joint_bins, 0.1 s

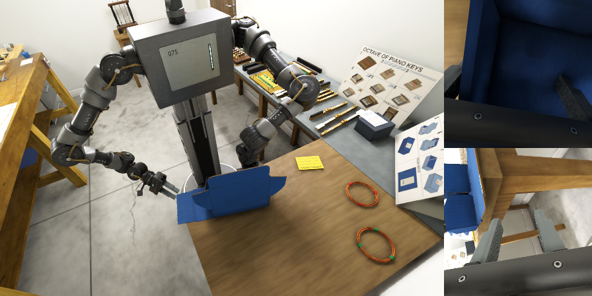R joints 11 57 -104 103 51 2 -70, 289 -260 791, 71 57 -42, -14 -48 -87, 44. L joints 73 9 -111 94 -62 -36 -24, 486 54 839, 31 -6 -95, -28 -96 -3, 109. Torso joints 841. Base. Camera 887 -210 1632, -64 24 -73, 44 89 -10

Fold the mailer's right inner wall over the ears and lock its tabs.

128 128 128 128 128 128 128 101 128 128 128 128 128 128 128 255 128 128 128 128
